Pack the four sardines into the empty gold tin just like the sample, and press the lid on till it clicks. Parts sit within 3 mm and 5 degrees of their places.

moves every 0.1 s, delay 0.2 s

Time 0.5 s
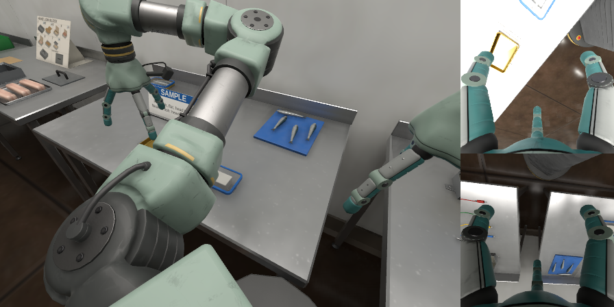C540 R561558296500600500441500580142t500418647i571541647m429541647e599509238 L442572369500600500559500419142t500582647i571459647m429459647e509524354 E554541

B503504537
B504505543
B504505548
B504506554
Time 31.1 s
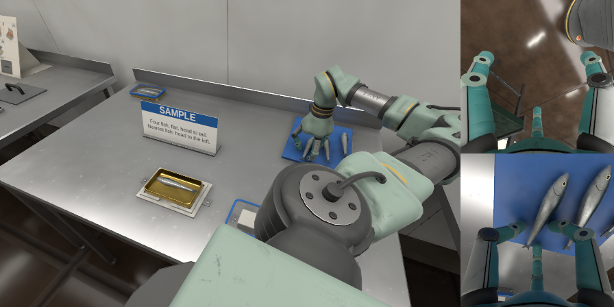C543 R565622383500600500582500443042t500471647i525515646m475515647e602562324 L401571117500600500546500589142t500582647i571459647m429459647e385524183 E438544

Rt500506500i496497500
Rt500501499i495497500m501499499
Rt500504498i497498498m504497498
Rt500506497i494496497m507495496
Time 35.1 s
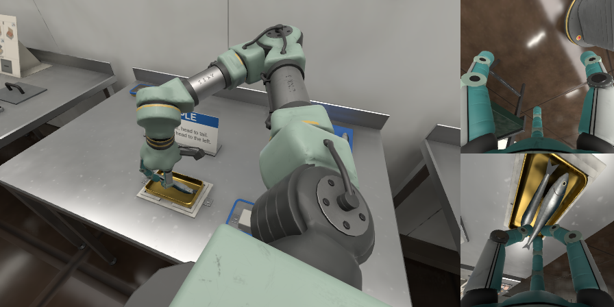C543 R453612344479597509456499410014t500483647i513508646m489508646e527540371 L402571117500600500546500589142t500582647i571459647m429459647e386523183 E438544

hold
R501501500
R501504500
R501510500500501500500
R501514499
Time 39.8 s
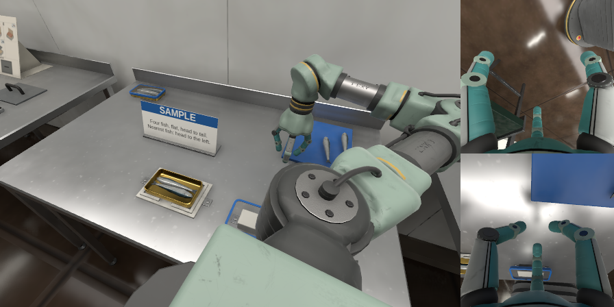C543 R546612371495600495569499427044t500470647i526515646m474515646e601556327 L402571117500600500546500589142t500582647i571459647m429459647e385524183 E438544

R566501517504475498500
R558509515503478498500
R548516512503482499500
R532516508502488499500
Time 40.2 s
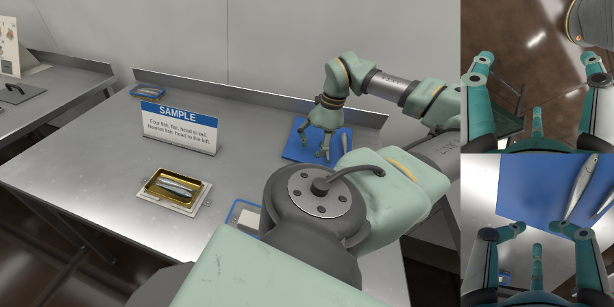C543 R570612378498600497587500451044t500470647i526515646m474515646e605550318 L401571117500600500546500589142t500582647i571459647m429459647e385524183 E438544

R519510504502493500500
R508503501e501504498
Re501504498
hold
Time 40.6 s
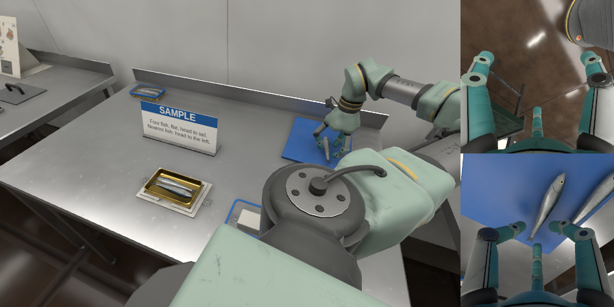C543 R582617382500600500594500467044t500470647i526515646m474515646e606549316 L401571117500600500546500589142t500582647i571459647m429459647e385524183 E438544

hold
hold
hold
hold
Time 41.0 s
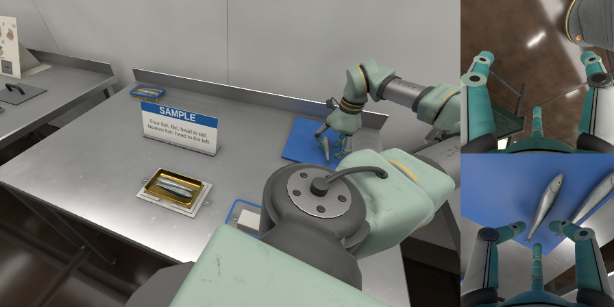C543 R583618382499600500595501468044t500470647i526515646m474515646e606551316 L401571117500600500546500589142t500582647i571459647m429459647e385524183 E438544

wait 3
R500503499
R500508499
R500512499500499499500
R500513499
R500509499
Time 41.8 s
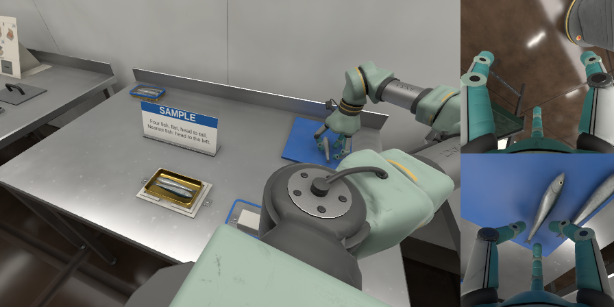C543 R583620382500600500595500468044t500470647i526515646m474515646e606552316 L401571117500600500546500589142t500582647i571459647m429459647e385524183 E438544

hold
hold
hold
Rt500504500i497498500m503498500
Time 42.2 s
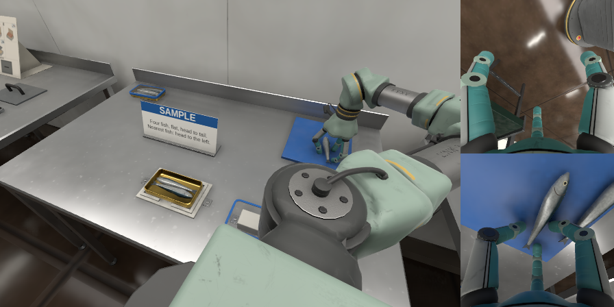C543 R583623382500600500595500469044t500470647i526515646m474515646e606553316 L401571117500600500546500589142t500582647i571459647m429459647e385524183 E438544

Rt500512500i490494500m510494500
Rt500512500i490494500
Rt500511500i490494500m510494500
Rt500505500i495497500m504497500
Rt500500499i500500499m502499500
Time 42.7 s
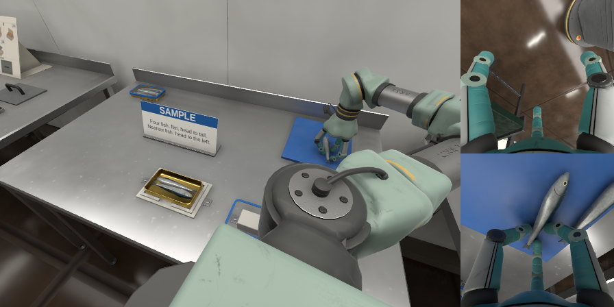C543 R583623382500600500595500469023t500482647i518510647m482510647e606553316 L401571117500600500546500589142t500582647i571459647m429459647e385524183 E438544

Rt500504498i496497498m504498498
Rt500506497i495496497m505497497
hold
Rm502496498
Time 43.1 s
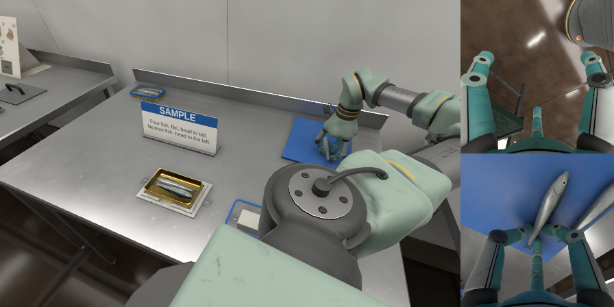C543 R583623382500600500595500469018t500483647i515509646m486509646e606553316 L401571117500600500546500589142t500582647i571459647m429459647e385524183 E438544

hold
hold
R500493499
R497486498500499501500i498496499m501497499
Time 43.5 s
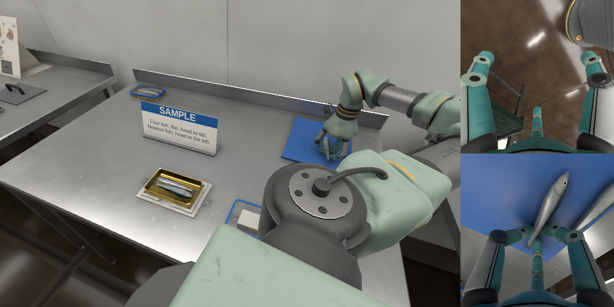C543 R583623382500600500595500469016t500484646i514509646m487509645e606553316 L401571117500600500546500589142t500582647i571459647m429459647e385524183 E438544

R489481495499496501500
R478480491498493501500e499492502
R464484486497488500500
R451489483497484500500
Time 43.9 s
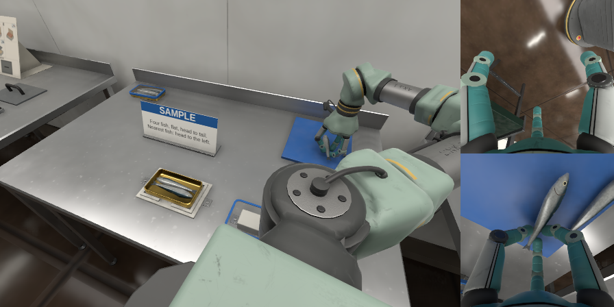C543 R581619381500600500596500471016t500484646i514509646m487508645e606551316 L401571117500600500546500589142t500582647i571459647m429459647e384524183 E438544

R443493479496481500500
R438494478496479500500i499495498e489497523
R436494477495479500500
R435494477495478500500
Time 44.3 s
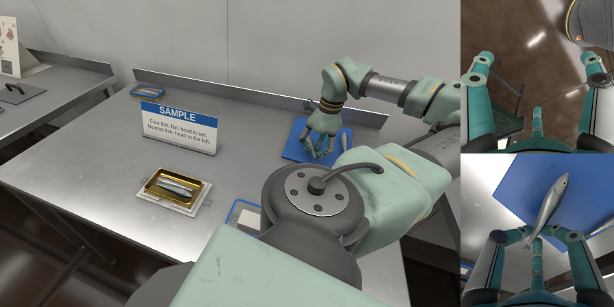C543 R564615375500600496599499489016t500484646i514509646m487508645e605548319 L401571117500600500546500589142t500582647i571459647m429459647e385524183 E438544

R435493477495479500500m500497500
R435494477495478500500e471501543
R436494477495479499500e466504546
R436494477495479499500e459507549
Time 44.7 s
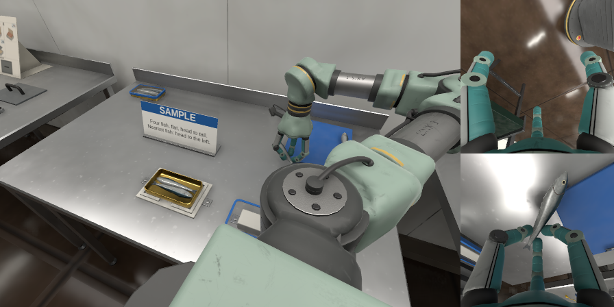C543 R542613367503600491599498515016t500484646i514508646m486509646e599547330 L401571117500600500546500589142t500582647i571459647m429459647e385524183 E438544

R436493477496479499500
R435493476496479499500
R435494476496478498500
R435494476496478498500
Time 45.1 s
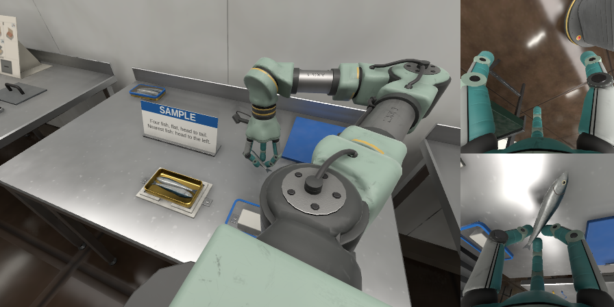C543 R521611359508599487592498539016t500484646i514508646m486508646e586548346 L402571117500600500546500589142t500582647i571459647m429459647e385524183 E438544

R435494477496478497500
R435493477497479497500
R435494477497479497500
R435494476497479497500e412509525
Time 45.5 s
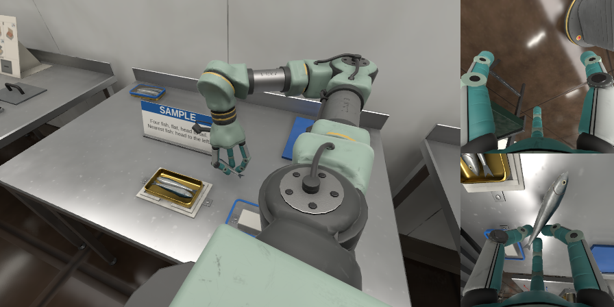C543 R499610351515598485579498561016t500484646i514508646m486508646e564551362 L402571117500600500546500589142t500582647i571459647m429459647e385524183 E438544

R436495476497479497500e411505517
R439497477497480497500
R447504480498483498500
R458510484499486498500
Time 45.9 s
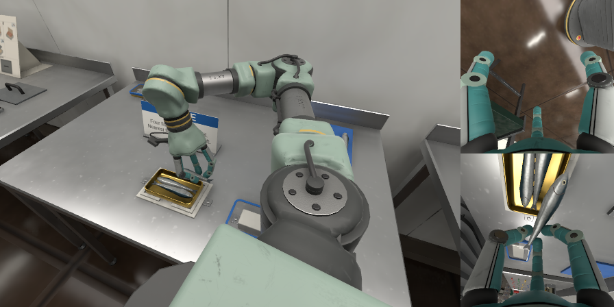C543 R477608343522597486561497579016t500484646i514508646m486508646e535555371 L402571117500600500546500589142t500582647i571459647m429459647e385524183 E438544

R472510489499491499500
R485505494500494500500
R494501498
hold
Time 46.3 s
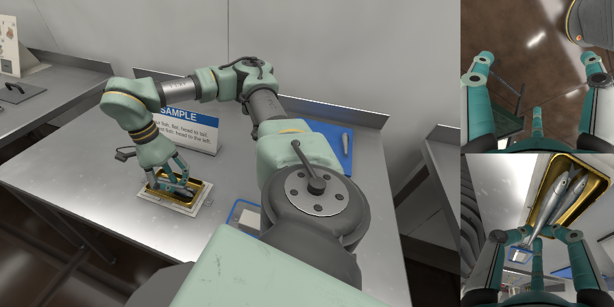C543 R463611338527596489548497588016t500484646i514508646m486508646e514556372 L402571117500600500546500589142t500582647i571459647m429459647e386523183 E438544

hold
hold
hold
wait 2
R502499499
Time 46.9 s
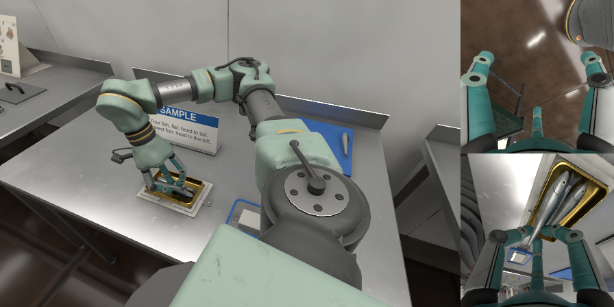C543 R462611338527596489547497588016t500484646i514508646m486508646e511556371 L402571117500600500546500589142t500582647i571459647m429459647e386523183 E438544

hold
R502499500t500506498i499497500m500496499
hold
hold
hold
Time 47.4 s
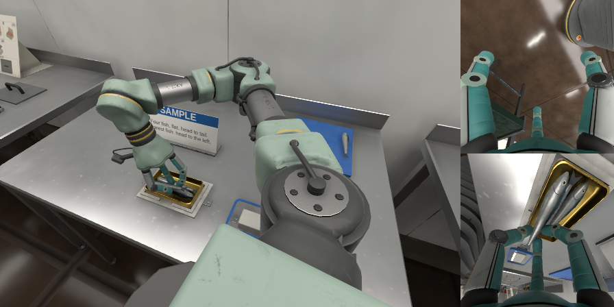C543 R462611338527596489546497588016t500483647i514508646m486508646e511556371 L402571117500600500546500589142t500582647i571459647m429459647e386523183 E438544

R501500499500500499500
R501503499
R501509499499500499500i499496498
R501514500499501499500
R501513500
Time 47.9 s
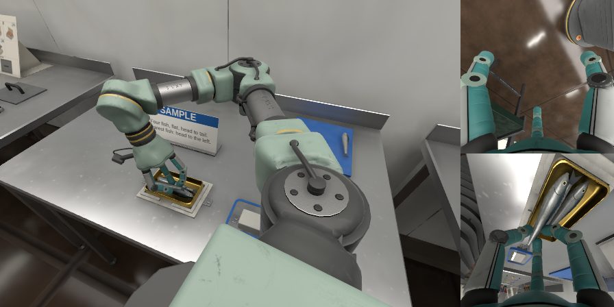C543 R462612338527596489547497588016t500484647i514509646m486508646e511556371 L402571117500600500546500589142t500582647i571459647m429459647e386523183 E438544

R500509500
R500505500
hold
hold
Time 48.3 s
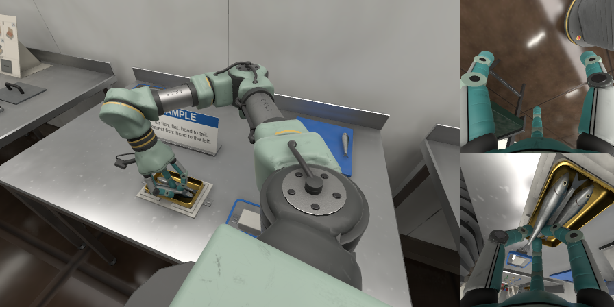C543 R462616338528595488547497588016t500484647i514508646m486508646e511559371 L402571117500600500546500589142t500582647i571459647m429459647e386523183 E438544

hold
Rt500505498i499497500m500498500
Rt500502499i500499500m500499500
Rt500499500i501500500m499500500
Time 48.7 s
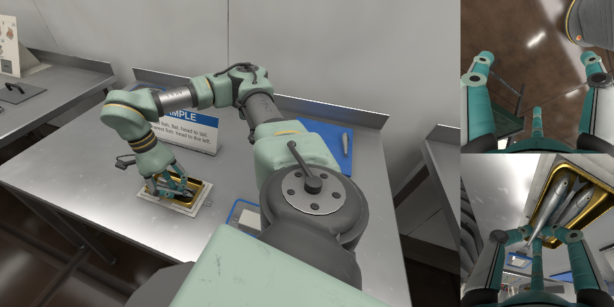C543 R462617338528595488547497588016t500484647i514508646m486508646e511559371 L402571117500600500546500589142t500582647i571459647m429459647e386523183 E438544

Rt500498500i502501500m498501500
Rt500497500i503501500m497502500
Rt500496500i504502500m496502500
Rt500495500i504502500m496502500
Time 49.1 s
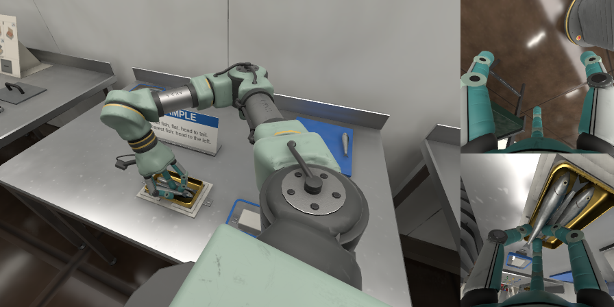C543 R462617338528595488547497588020t500481647i515509646m485509646e511559371 L402571117500600500546500589142t500582647i571459647m429459647e386523183 E438544

hold
hold
Ri501500501
Rm499500501
Ri501500500
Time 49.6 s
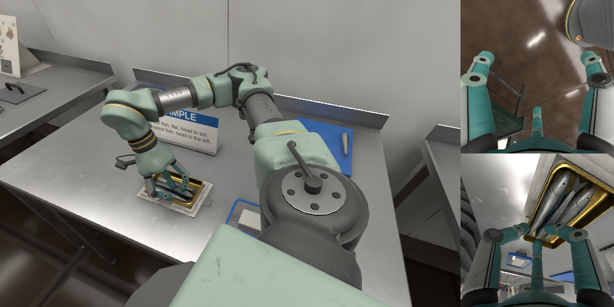C543 R462617338528595488547497588030t500476647i520512647m480511647e511559371 L402571117500600500546500589142t500582647i571459647m429459647e386523183 E438544

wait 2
R503493500t500494499i506503500m494504499
R506486501500501500500
R515482504500504500500m495503500
R526483508501508501500
R542488514501512502500i501501500
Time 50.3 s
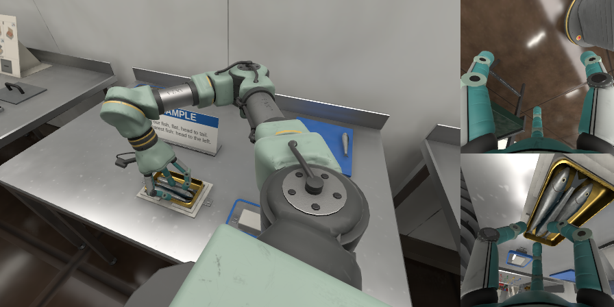C543 R463614338528595488548497588041t500471646i525514646m475514646e512558371 L402571117500600500546500589142t500582647i571459647m429459647e386523183 E438544

R554493518502516503500
R564498522502519503500
R568499523502520503500
R569500523503521503500
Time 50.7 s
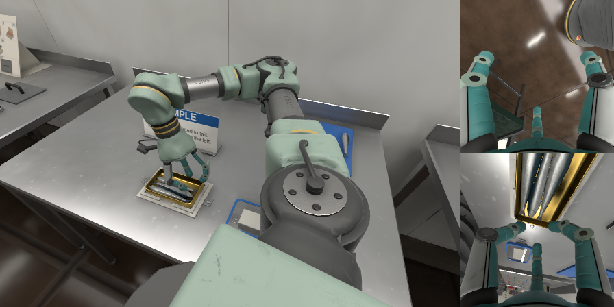C543 R477611343524596486560497580044t500470646i526515647m474515647e527556372 L402571117500600500546500589142t500582647i571459647m429459647e386523183 E438544

R569499523503521503500
R569499522503521503500
R569499522503521503500
R569499522504520502500
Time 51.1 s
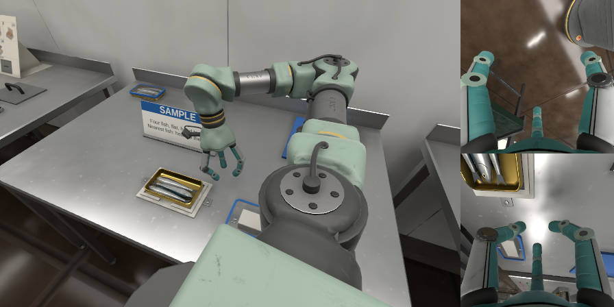C543 R499611352516597484578498563044t500470646i526515647m474515647e556553365 L402571117500600500546500589142t500582647i571459647m429459647e385523183 E438544

R569499522504520502500e560490452
R568499523504520502500
R568499523504521502500
R569500523504521501500
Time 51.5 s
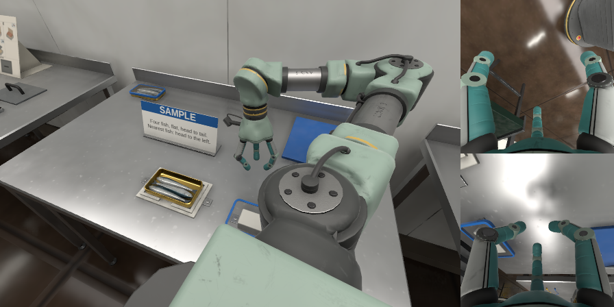C543 R522611360509598484591498542044t500470646i526515647m474515647e581548350 L402571117500600500546500589142t500582647i571459647m429459647e385524183 E438544

R569499522505521501500e533495455
R569499522505521501500e528497458
R568499522505521501500e522500464
R568499522505521500500e518499468
